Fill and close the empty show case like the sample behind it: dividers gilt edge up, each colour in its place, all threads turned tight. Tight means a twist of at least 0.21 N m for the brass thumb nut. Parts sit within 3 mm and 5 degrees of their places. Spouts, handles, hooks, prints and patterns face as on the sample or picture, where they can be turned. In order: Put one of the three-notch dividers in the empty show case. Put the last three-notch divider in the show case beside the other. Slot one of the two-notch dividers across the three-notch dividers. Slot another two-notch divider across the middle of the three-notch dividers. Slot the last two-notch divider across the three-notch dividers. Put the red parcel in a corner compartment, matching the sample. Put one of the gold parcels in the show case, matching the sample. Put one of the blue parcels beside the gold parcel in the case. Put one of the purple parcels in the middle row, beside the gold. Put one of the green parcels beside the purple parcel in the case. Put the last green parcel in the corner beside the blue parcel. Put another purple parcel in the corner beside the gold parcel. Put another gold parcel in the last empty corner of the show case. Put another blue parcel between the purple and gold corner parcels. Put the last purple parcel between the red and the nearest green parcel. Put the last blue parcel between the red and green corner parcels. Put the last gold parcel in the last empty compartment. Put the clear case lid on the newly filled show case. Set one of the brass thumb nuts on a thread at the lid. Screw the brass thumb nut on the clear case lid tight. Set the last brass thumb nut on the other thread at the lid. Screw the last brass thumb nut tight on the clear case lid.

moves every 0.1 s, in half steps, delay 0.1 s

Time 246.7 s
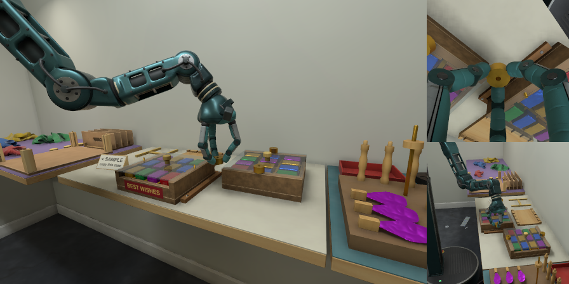C512 R497537381501600500402500522024t500480652i518510652m483510652e414494372

R433508550500488503500
R453510536500492503500
R476508519
hold
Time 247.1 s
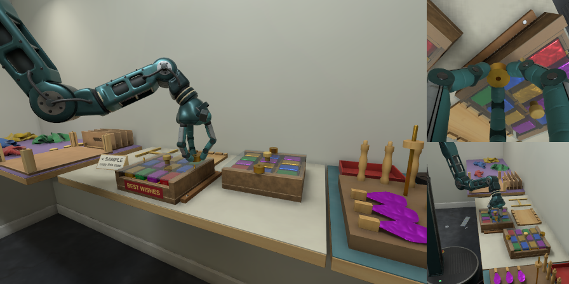C512 R484539391500600500401500513024t500480652i518510652m483510652e405498373

hold
hold
R503504500
R502510501500502500500
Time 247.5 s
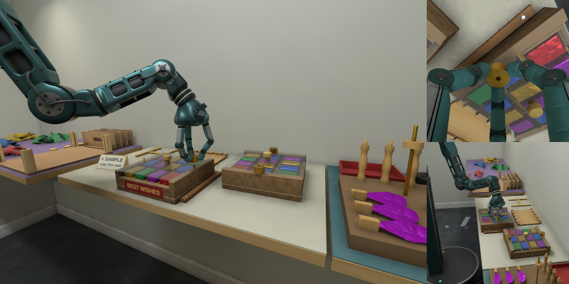C512 R484539391500600500401500514024t500480652i518510652m483510652e406498373

R502512501
R502508501
R501506498
R501504498
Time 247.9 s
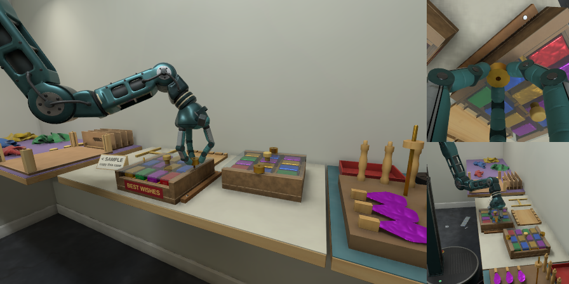C512 R484541391500600500401500514024t500480652i518510652m483510652e406498373

R500502500
R499500502
hold
R497502500
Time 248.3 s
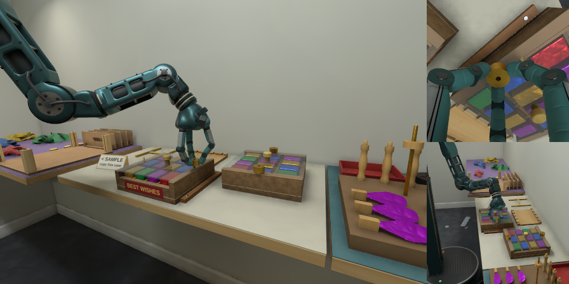C512 R484542391500600500401500514024t500480652i518510652m483510652e405498373

hold
R501502498
R501502498
R500502500
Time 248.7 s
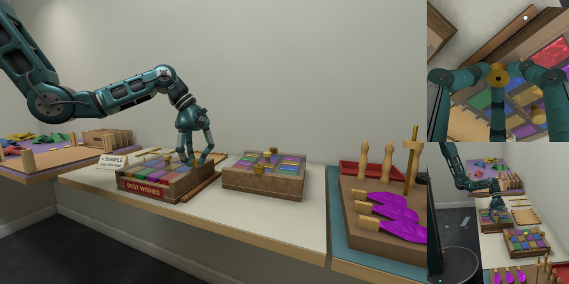C512 R484542391500600500401500514024t500480652i518510652m482510652e405498373

R500502500
hold
hold
hold
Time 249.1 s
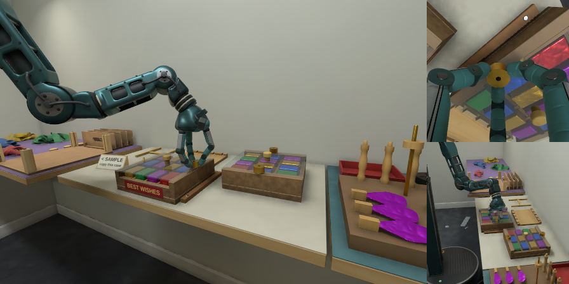C512 R484543391500600500401500514024t500480652i518510652m482510652e405498373

R502498501501542498500t500512494i486491492m515491492
R502498501501586498500i485490492m515491492
R502498501500602500500i485490492m515491492
R502498501500602500500i485490492m515491492
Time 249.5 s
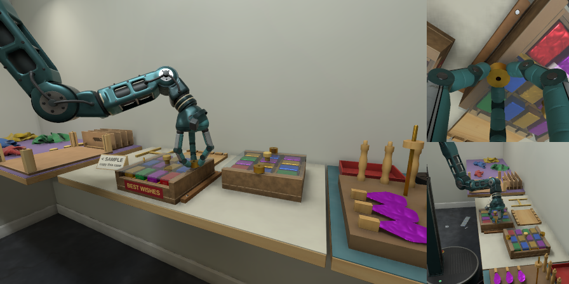C512 R484543391500600501420500560024t500481652i518510652m482510652e409496377

R502498501500604500500
R502498501500604500500t500509496i488493494m511493494
R503498503499604502500t500503499i496497498m504498498
R502498501499590502500t500499500i501500500m499500500
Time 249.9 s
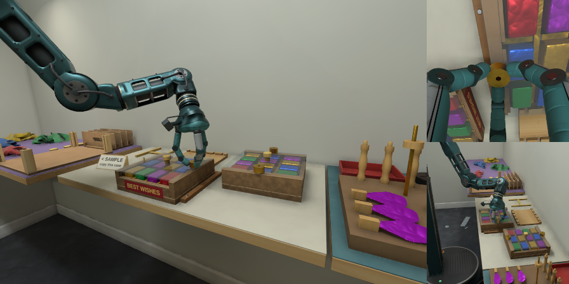C512 R484543391501600501475500597024t500480652i518510652m483510652e420488382

R502498501500514500500t500499500m499501500
R502498501500434500500t500498500i501501500m498501500
R499498502500396500500t500498499i501500499m497502500
R497498500500390500500t500498499i501501499
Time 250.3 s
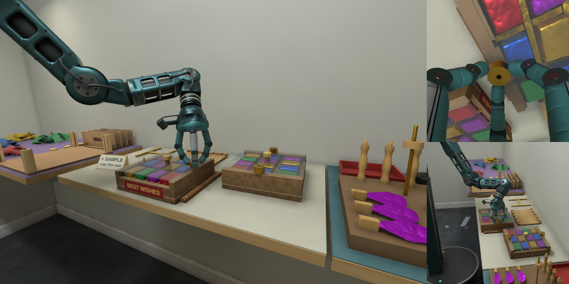C512 R484542391501600501459500591030t500477652i521512653m481511652e416491381

R498500499500388500500
R500502497500388500500t500502501i498499501m502499501
R500502497500388500500t500503501i497498501m503498501
R500500500498404499500m504498500
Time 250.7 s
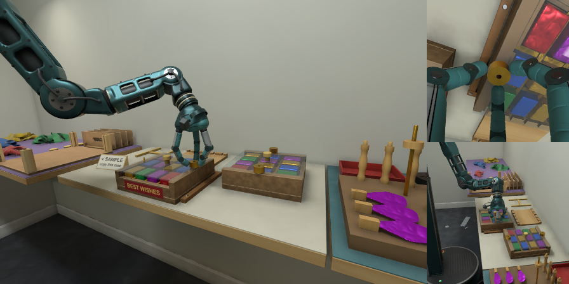C512 R484543391500600501408499540031t500477652i521512652m480512653e406497374

R500500500498482499500t500505500m505497500
R498500499500564500500t500505500i499499499m501499499
R500500500500604500500t500502499i496497498m504498498
R500502500500612500500t500507496i489494495m510494495
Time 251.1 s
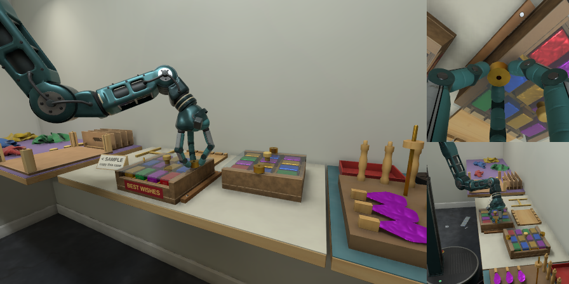C512 R484542391500600501410500544026t500480653i520512653m482511653e409496376

R500500500500612500500t500512494i484491492m516491492
R500498500500612500500t500510496i486492494m513493494
R502498501500612500500t500503499i496498498m504498498
R502498501499596502500t500499500i502501500m499501500
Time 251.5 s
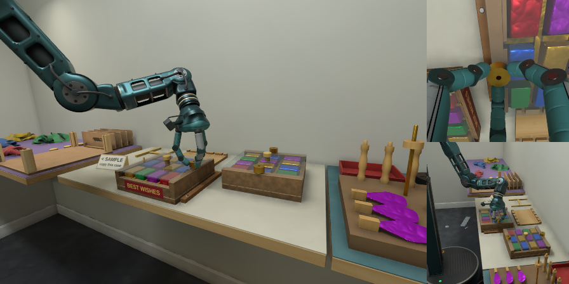C512 R484543391501600501472499596024t500480652i519511652m483510652e420489382

R502498501499518502500t500498500i502501500m498501500
R500500503500436500500t500497500i502501500m497502500
R499500502500396500500t500497500i502501500m497502500
R498498499500388500500t500496500i504502500m496502500
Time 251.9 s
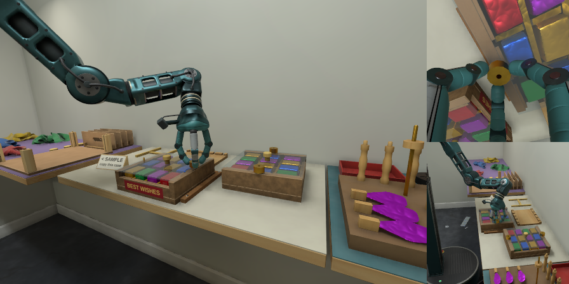C512 R484543391500600500459500591031t500476653i522512653m480511652e417491381

R498500499501388498500i503502500
R498502499501388498500t500504500i497498500m502499500
R500500497500388500500t500506500m504498500
R501498498498404499500i495497500
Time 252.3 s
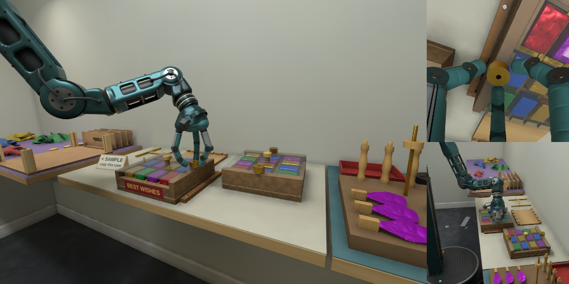C512 R484543391499600501408499540033t500476653i523513653m479512652e407497374

R501500498500482497500t500506500i495497500m504498500
R498502499500566500500t500506500i499499500m499500500
R500500500500604500500t500503498i496498498m504498498
R499502502500612500500t500508496i490494495m510494495
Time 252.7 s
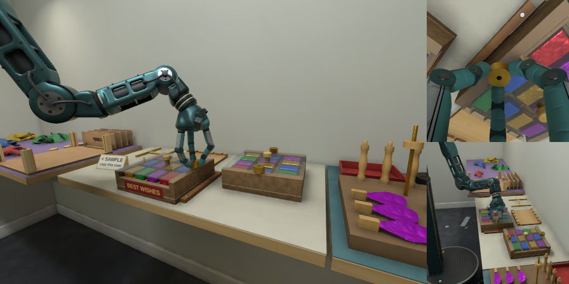C512 R484542391500600501410500544027t500481654i520512653m480511653e409496376

R499502502500612500500t500512493i483490491m516491492
R499500502499612502500t500510495i486492493m513493494
R500498503499614502500t500503499i496497498m503498498
R500498503499598502500t500499501i501501501m498501501
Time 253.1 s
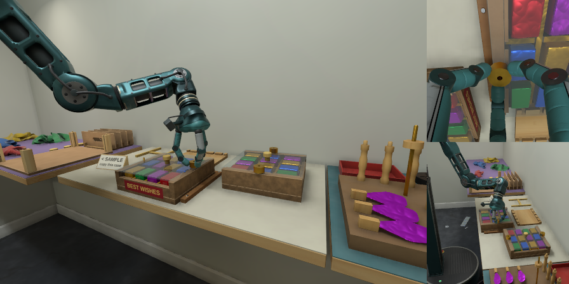C512 R484543390501600501472499596024t500481652i520511652m483510652e420488382

R500498503499520502500t500498501i502501501m497502501
R500500503500436500500t500498500i502501500
R497500503500396500500t500497500i502501500m497502500
R497498500500390500500t500496500i503502500m496502500
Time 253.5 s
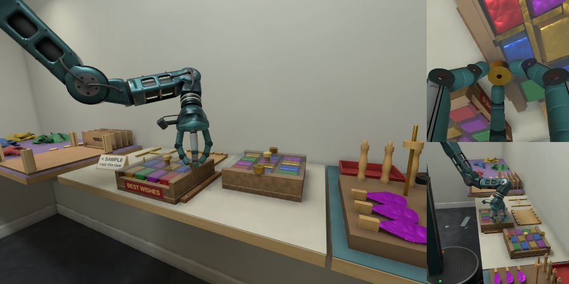C512 R484543391500600501458500591031t500478653i522513653m480512653e416491381

R498500499500388500500i502501500m498501500
R500502497500388500500t500505499i496497499m503498500
R501500498500390500500t500507499i494496499
R501500498501396498500t500507499m504497500
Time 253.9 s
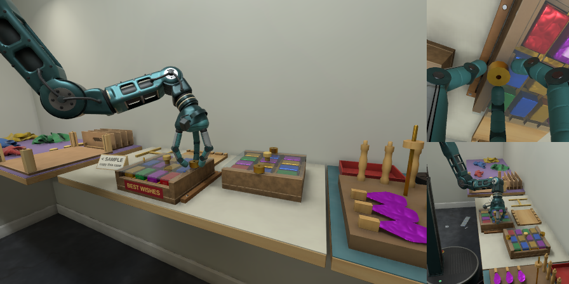C512 R484543391499600501408499540031t500478653i522513653m479512653e407497374

R500500497500434497500t500501500i498499500m504497500
Rt500502499i498499499m501499499
R499500502t500506497i492495496m508495496
Rt500511495i487493493m513493493
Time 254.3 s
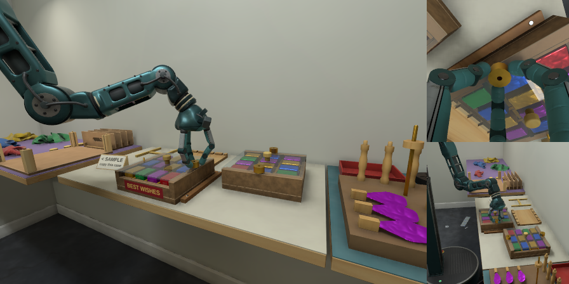C512 R484542391500600500400500502027t500480653i520512653m481511653e405498372

hold
Rt500509496
hold
R497498500
Rt500509496i487493494m513493494
Rt500510496i486492494
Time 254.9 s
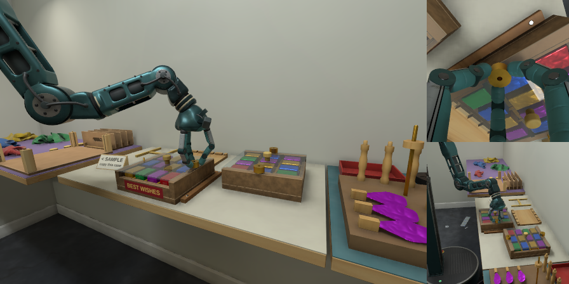C512 R484543391500600500400500502024t500482652i519511652m482511652e404498372

Rt500511495i485492493m515491492
Rt500512495i484491493
R497500500500524500500t500513494i483491491m517490491
R497500500502568501500
R497500500502600501500
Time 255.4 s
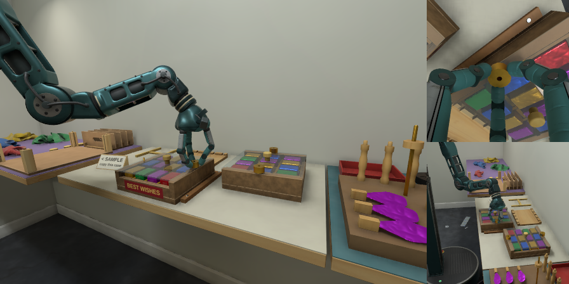C512 R484543391500600501403500524024t500482652i519511652m482510652e406498373

R497498500499612502500i484491492
R497498503497614500500
R497498503497614500500
R499498504500614500500t500507497i492495496m508495496
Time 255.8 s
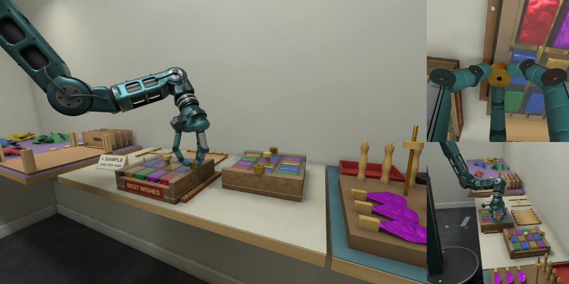C512 R484543390500600500452500588024t500482652i519511652m482510652e415492380

R499498504500612500500t500501500i499500500m500500501
Rt500499500i501500500m499501500
R500500503499476502500t500499500i501501500m498501500
R500500503500412500500t500499499i502501499m498501499
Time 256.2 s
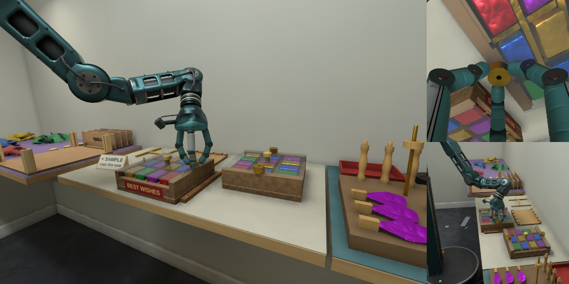C512 R484543391500600500478500598028t500478653i521512653m481511652e421488382

R499498502500390500500t500499499i502501500m497502500
R498498499500388500500t500498499i503502500
R498500499500388500500i501501500m499501500
R500502500500388500500t500501500i496498500m504498500
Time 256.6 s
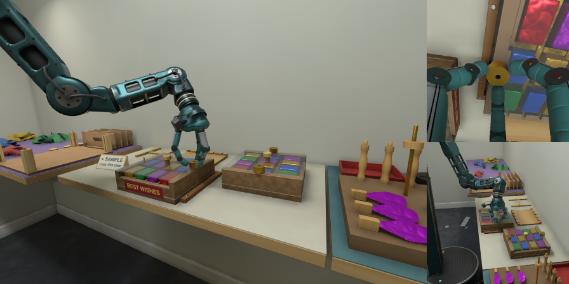C512 R484542391499600501419499558033t500476652i523513652m479512652e409496377

R501502498501388498500t500499500i496498500m504498500
R500500497500438497500i496498500
R500498497498528499500i501500500m504498500
R500500500500590500500t500502500i498499499m502499499
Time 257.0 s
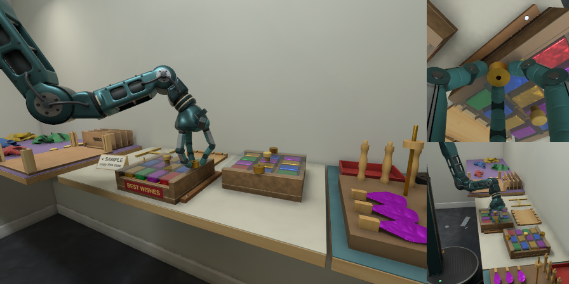C512 R483543391500600500403500525029t500476652i520511653m481511653e406498374

R502500501500610500500t500507498i493496497m508496496
R502500501500612500500t500511496i486492494m513493493
R503500500500612500500t500512495i484491492m516491492
R501498498500612500500t500506498i493496497m507496497
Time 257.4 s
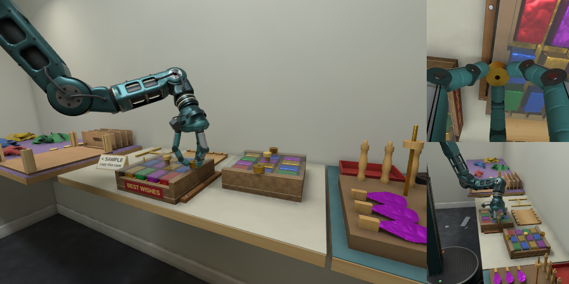C512 R484543391501600501462499592024t500479652i518510652m483510651e415492380

R500498500499612502500t500499500i501501500m499501500
R500498500499562502500t500498500i502501500m498501500
R500498500500474500500t500497500i503501500m498501500
R500500500500412500500t500497500i502501500m498501500
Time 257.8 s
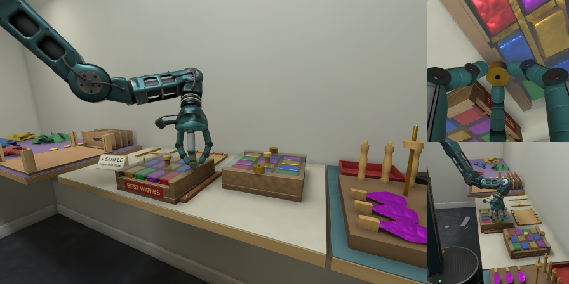C512 R484543391500600501478499598029t500476652i521512652m481511652e421488382

R498500499500390500500
R498500499500388500500t500499500
R500500500500388500500m498501500
R500500500500388500500t500504501i497498501m503498501
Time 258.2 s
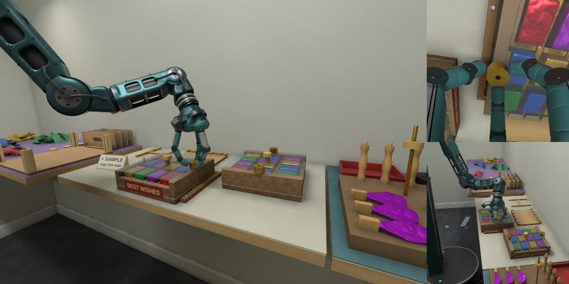C512 R484543391499600501418499558032t500475652i521512652m480512652e409496377

R500500497501390498500
R500500497500438497500t500504500i496498500
R498500499500526497500t500506500i499500500
R500500500500590500500t500506500i500500499m501499499
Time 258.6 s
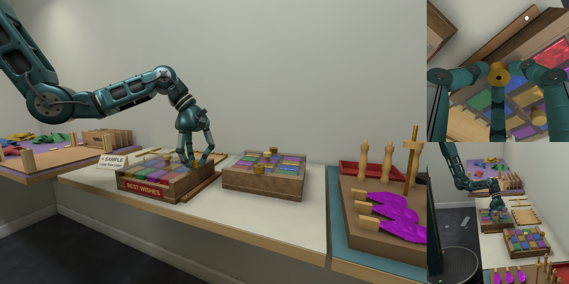C512 R484543391500600501403500525027t500478653i520511653m481511654e405498373

R502500501500610500500t500504498i495497497m506497497
R500502500499612502500t500507495i488493494m512493494
R499500502499612502500t500511493i481489491m517490491
R499498502500614500500t500506498i491495497m508495497
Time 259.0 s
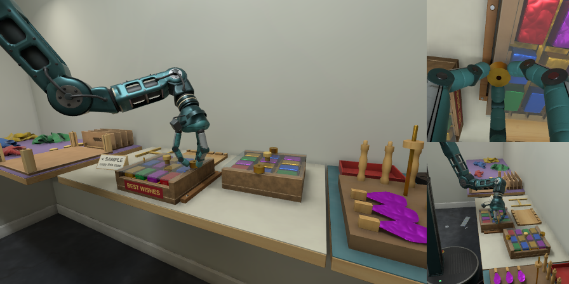C512 R484543391500600501453500588024t500480652i518511652m483510652e415492380

R499498502500612500500t500500502i501501501m499501501
R500498500t500499502i503502501m498501501
R500500500499474502500t500499501i503502500m497502500
R499500502500410500500t500498500i503502500
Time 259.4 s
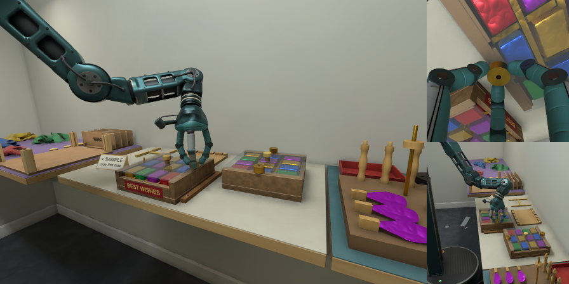C512 R484543391500600500488500599028t500478654i521512653m481511653e421488382

R499498502500390500500t500497500m497502500
R500498500500386500500t500495499i503502500m497502500
R498500499501388498500t500496499i501500500
R498502499501388498500t500508498i494497499m506497499
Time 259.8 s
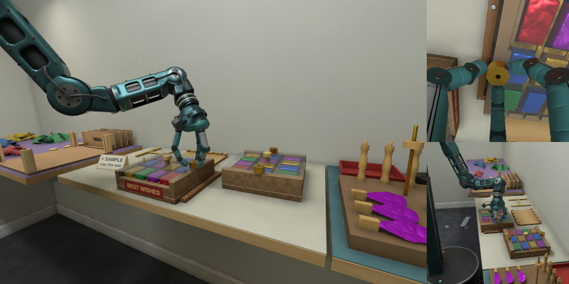C512 R484543391500600501418499558036t500473653i524514653m478513653e409496377

R500502497500390500500t500507499i495497499m505497499
R501500498500414497500i495497500m505497500
R501498498500458497500t500501500i499500500m501500500
Rt500505498i493496497m507496497
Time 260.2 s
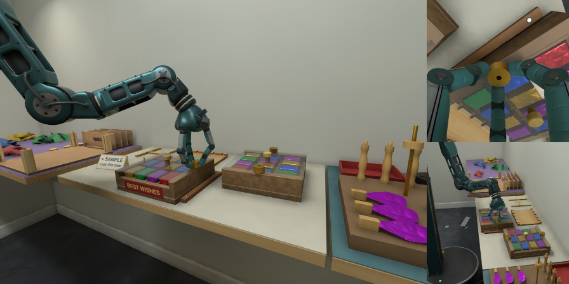C512 R484543391500600500400500502027t500479653i520512653m481511653e404498372

Rt500510495i487492493m514492492
Rt500513494i483490491m518490490
hold
hold
hold
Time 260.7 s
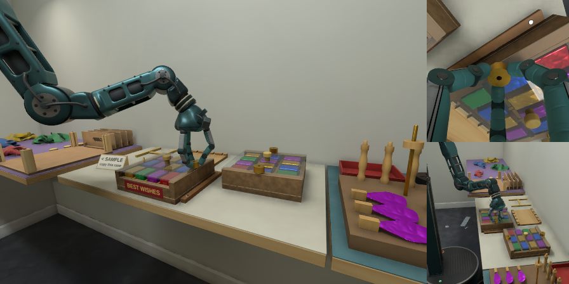C512 R484543391500600500400500502024t500481652i518511652m482510652e404499372

hold
R500500497502546501500
R500500497502592501500
R500500500499610502500
R500500500497612500500
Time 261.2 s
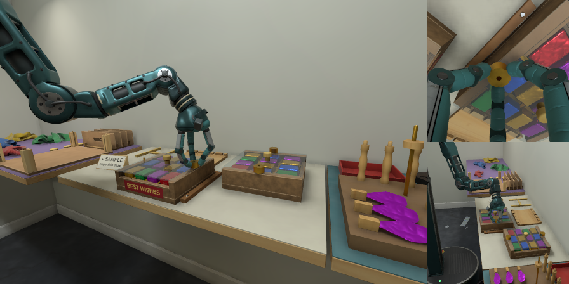C512 R484543391500600501415499553024t500481652i518511652m482510652e408496376

R500498500498612499500
R500498500500612500500t500509496i488493494m512493494
R502498501500612500500t500503499i496498498m504498498
R502498501500596500500t500499500i501500500m499500500
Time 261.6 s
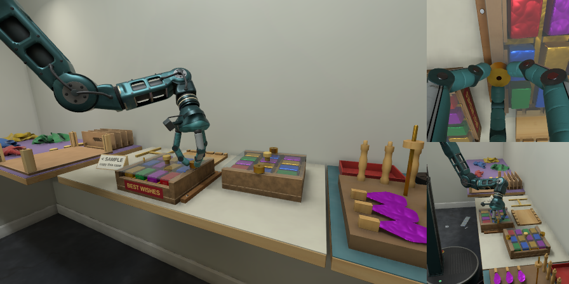C512 R484543391501600500483500599024t500481652i519511652m482510652e420488382

R502498501500518500500t500499500m499501500
R502500501500436500500t500498500i501501500m498501500
R499500502500396500500t500498500i501501500m498501500
R497500500500388500500t500497499i501501499m497502500
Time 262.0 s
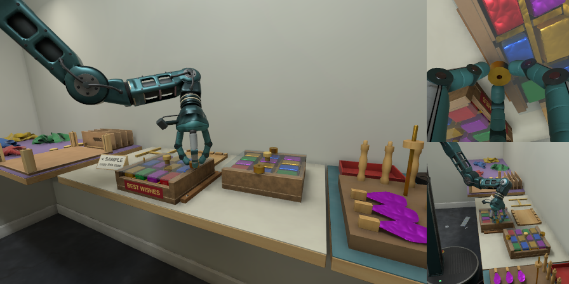C512 R484543391500600500459500591029t500478652i521512653m480511652e416491381

R500500500500386500500m498501500
R501500498500388500500t500502500i497499500m502499500
R500500497500388500500m504498500
R498500499501406498500
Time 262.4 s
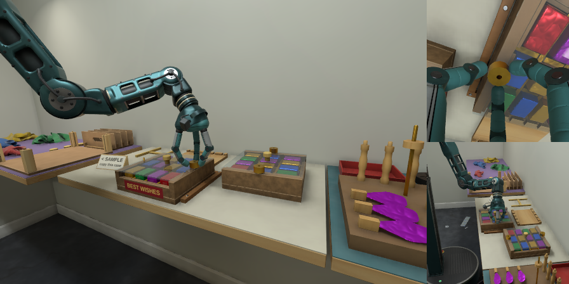C512 R484543391500600500408500540030t500477652i521512652m480512652e406497374

R500500500501482498500t500504501i496498500m504498500
R498500499500564500500t500499500i499499499m501499499
R500502500500604500500t500504498i493496497m508495496
R502502501500612500500t500509495i488493494m513493493
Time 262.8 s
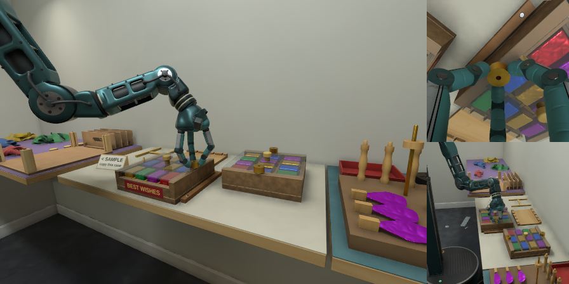C512 R484543391500600501410500544027t500479653i519511652m481511653e408496376

R502500501500612500500t500513494i485491492m516490491
R503498500499612502500t500509496i489493494m512493494
R503498500499612502500t500503499i496498499m503498499
R502498501497598500500t500499500i501501500m499501500
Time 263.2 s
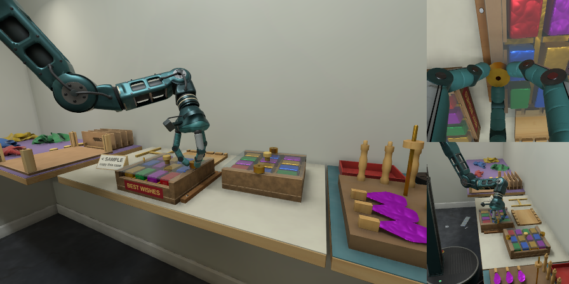C512 R484543391500600501472499596024t500480652i518511652m483510652e420489382

R502498501499520502500t500498500i502501500m498501500
R502498501502436501500t500497500i502501500m498501500
R498500499500396500500t500497500i501501500m497502500
R497498497500388500500
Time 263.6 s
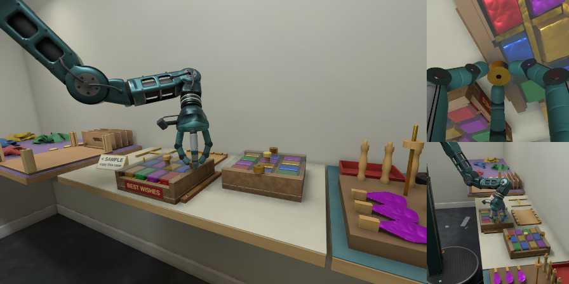C512 R484543391500600501468499595030t500477652i521512652m481511652e416491381

R498500499500388500500
R500500500500388500500t500502501i498499500m501499501
R500502500500388500500t500504501i496498500m503498501
R501500498501404498500t500504500
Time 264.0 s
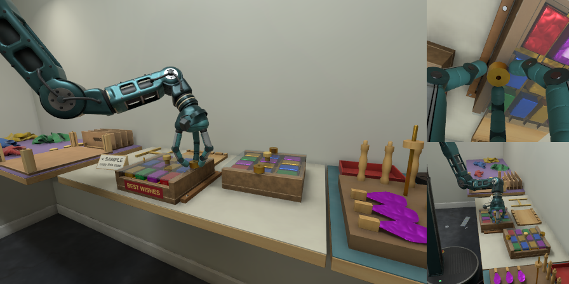C512 R484543391499600500405499530030t500477653i520512652m480512653e407497374

R500500497501482498500t500506500i499500500m505497500
R498500499500564500500t500506500m501500500
R500500500500604500500t500502499i497498499m505497498
R500502500498612499500t500506496i490494496m509495495
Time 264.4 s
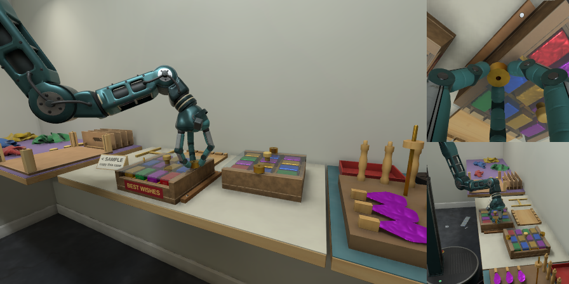C512 R484543391500600501415499552026t500480654i520512653m481511653e408496376

R500500500497614500500t500510494i484491492m515492492
R500498500499612502500i486492494m513493494
R502498501500612500500t500503500i496498499m504498499
R502498501500596500500t500499501i502501501m499501501
